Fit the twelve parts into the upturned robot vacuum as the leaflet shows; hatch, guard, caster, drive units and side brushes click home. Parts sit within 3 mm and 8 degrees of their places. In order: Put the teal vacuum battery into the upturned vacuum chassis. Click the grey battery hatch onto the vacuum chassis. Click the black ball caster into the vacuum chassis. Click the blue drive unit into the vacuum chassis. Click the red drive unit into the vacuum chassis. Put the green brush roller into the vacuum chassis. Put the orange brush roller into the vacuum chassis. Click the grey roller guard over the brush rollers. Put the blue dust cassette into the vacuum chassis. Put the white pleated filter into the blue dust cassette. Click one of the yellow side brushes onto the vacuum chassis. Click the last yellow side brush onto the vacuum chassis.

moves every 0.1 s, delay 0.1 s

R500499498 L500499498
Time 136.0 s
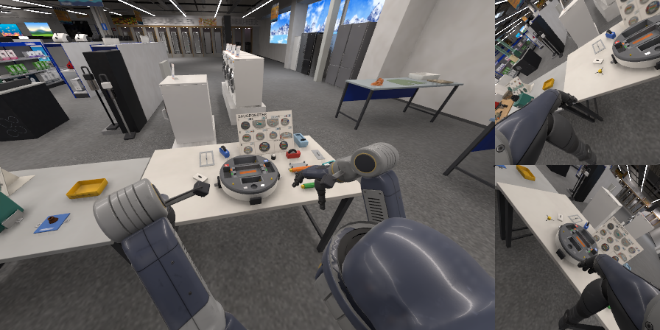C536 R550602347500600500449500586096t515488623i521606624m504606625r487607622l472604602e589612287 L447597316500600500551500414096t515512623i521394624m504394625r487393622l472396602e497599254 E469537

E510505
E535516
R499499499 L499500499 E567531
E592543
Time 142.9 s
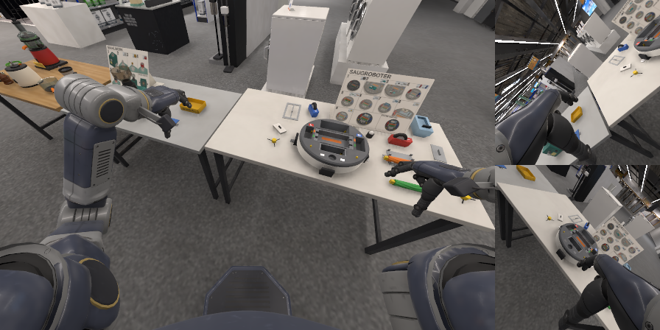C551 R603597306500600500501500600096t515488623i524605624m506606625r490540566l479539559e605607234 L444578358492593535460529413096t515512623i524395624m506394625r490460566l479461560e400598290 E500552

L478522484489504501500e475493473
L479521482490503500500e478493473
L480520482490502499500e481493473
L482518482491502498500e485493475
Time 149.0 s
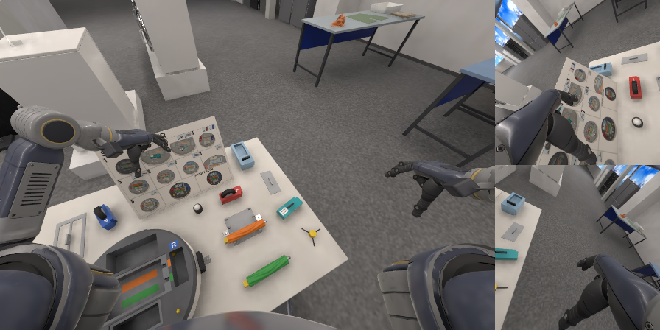C551 R603598306500600500501500600096t515488623i524605624m506606625r490540566l479539559e605607233 L424599336500600500454499411096t515512623i524395624m506394625r490460566l479461560e378591258 E500552

hold
hold
hold
hold
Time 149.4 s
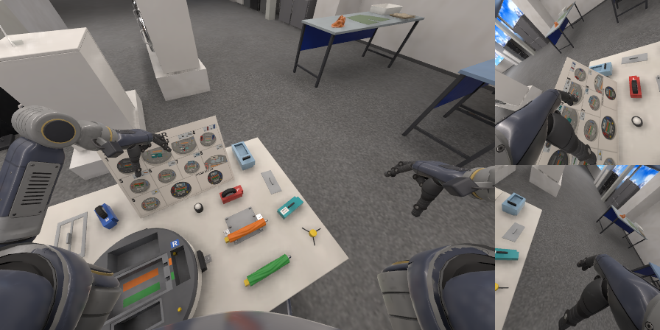C551 R604598306500600500501500600096t515488623i524605624m506606625r490540566l479539559e605607234 L424599337500600500454500411096t515512623i524395624m506394625r490460566l479461560e379591259 E500552

hold
hold
R498499503500496500500t500507501i500490501m500493500 L510501498500505500500t500493501i500510501m500508500
R496500508500491500500t500512501i500485501m500488500 L522502497500510500500t500488501i500515501m500512500
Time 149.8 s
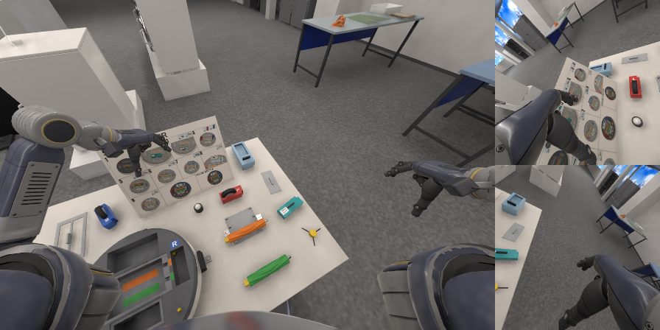C551 R604598306500600500501500600096t515488623i524605624m506606625r490540566l479539559e605607234 L424599337500600500454500411096t515512623i524395624m506394625r490460566l479461560e379591259 E500552

R495500512500486500500t500512501i500486500m500488500 L530503496500514500500t500488501i500514500m500512500
R494500515500484500500t500513500i500489500m500488500 L535503495500517500500t500487500i500511500m500512500
R494501515501484500500t500513500i500488500m500488500 L537503495500518500500t500487500i500512500m500512500e505499519
R494503514501483500500t500513500i500487500m500488500 L537503495500518500500t500487500i500513500m500512500e505498520
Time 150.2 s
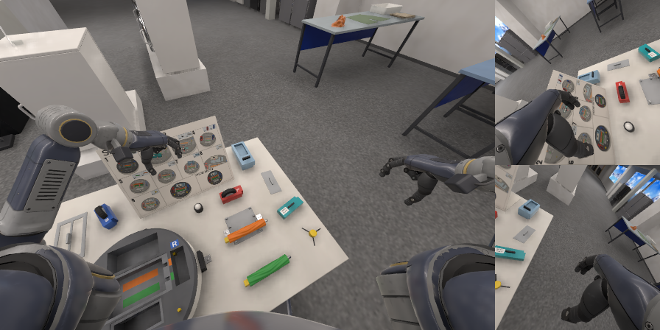C551 R602598311500600499485501599078t515500624i524590625m506594625r490540566l479539559e608605239 L434600336500600500440499420078t515500624i524410625m506406625r490460566l479461560e381592265 E500552

R493510514500483500500t500513500i500488500m500488500 L537503494500518499500t500487500i500512500m500512500e507499521
R493518515500483500500t500511500i500488500m500488500 L537504495500518499500t500489500i500512500m500512500e508499523
R493527515501483500500t500510500i500488500m500488500 L537504495501518500500t500490500i500512500m500512500
R494533515501484500500t500509500i500495500m500488500 L536503495501518500500t500491500i500505500m500512500
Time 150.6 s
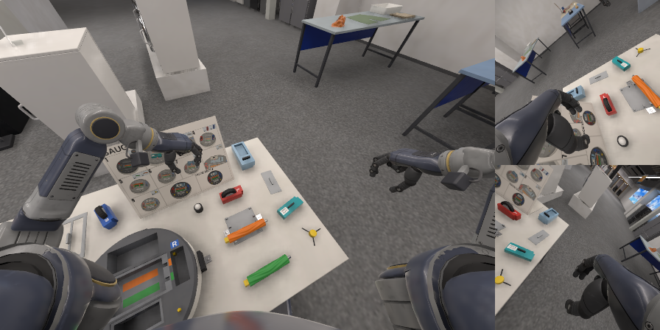C551 R599602319500600499457501590044t515517624i524574625m506578625r490540566l479539559e608605243 L453602334500600499418499443044t515483624i524426625m506423625r490460566l479461560e384591274 E500552

R494536514500484500500t500509500i500495500m500495500 L536503495500518499500t500491500i500505500m500505500
R494534513500484500500t500503500m500495500e493506505 L537504495500518499500t500497500m500505500
R495527510501488500500t500504500m500497500e496503504 L538504494500518500500t500496500i500503500m500503500
R496518507501492500500t500503499i500497499m500497499 L538504494500518500500t500497499i500503499m500503499
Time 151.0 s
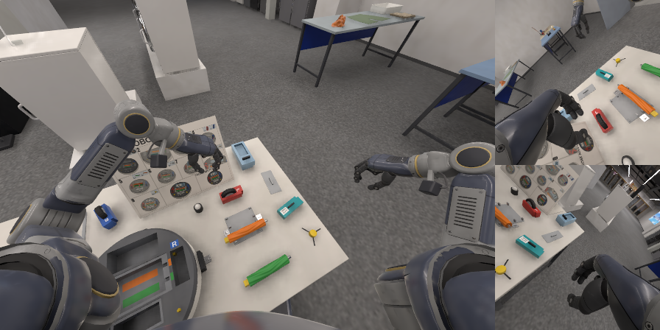C551 R596616325500600499438500579026t515526624i524566626m506568625r490540566l479539559e604609246 L467604332500600500406500465026t515474624i524434626m506433625r490460566l479461560e390590286 E500552

R498509503t501514496i499493498m500493497r500500498l500501498 L539505494500518499500t501486496i499507498m500507497r500500497l500500498
Rt500503499i500498499m500498499r500500499l501500500 L540506495500518499500t500497499i500502499m500502499r500500499l500500499e525495527
R500499498500500500500t501509498i499496499m500495499r500500498l500500499 L540507495500518500500t501492498i499504499m500504499r500500498l500499498e527494527
Rt499494502i501504501m500503502r500500501l500500501 L541507494501518500500t499506502i500496501m500497502r500500502l500500501e530496526
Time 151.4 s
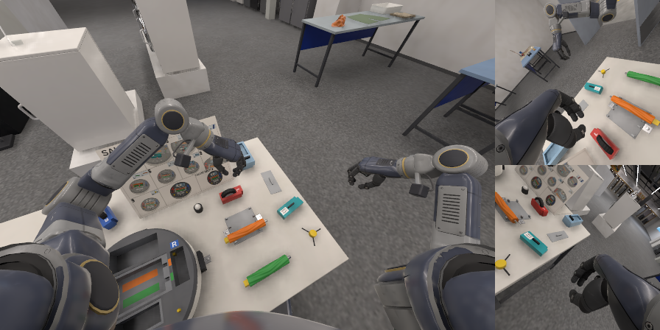C551 R595623327500600500431500572011t516535622i523560624m506561623r490540565l479539558e603611246 L487607329500600500400500496010t516465622i523440624m506439623r490460565l479461559e400589298 E500552

Rt500501500i500500501m500499500r500501500 L542507494501518499500e533497524
Rt499494502i501504501m500503501r500500501 L542507494500518499500e536496522
Rt500496501r500500501 L541508494500517500500e539496520
L541510494500517500500e541496518
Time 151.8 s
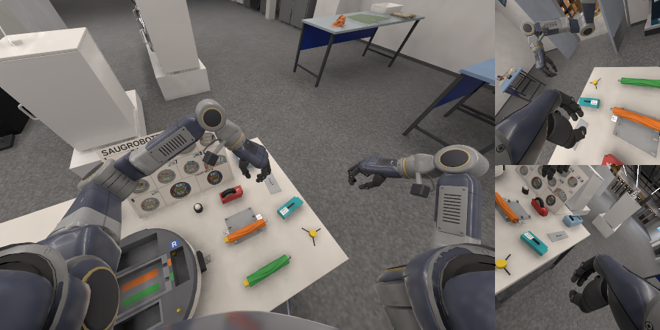C551 R595623327500600500430500572014t515533623i524562625m506562624r490540565l478539559e603610246 L506610327500600500403500524019t515470624i523436625m506436625r490460566l478461560e415586309 E500552

L541512494500518499500e542496515
L540514495501518499500
L538518495501518499500
L536524495500518499500
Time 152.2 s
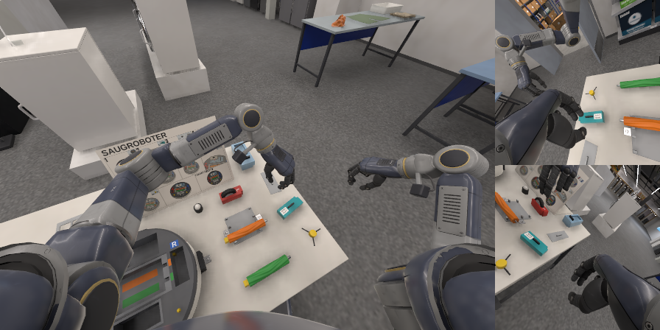C551 R595623327500600500431500572019t515530624i524564625m506564625r490540566l478539559e603610246 L522615325499600500411500547020t515470624i523436625m506436625r490460566l478461560e434584315 E500552

L532532495500517499500
L528539495500517500500
L521544496501515500500e536505494
L513546497501512499500e528507492
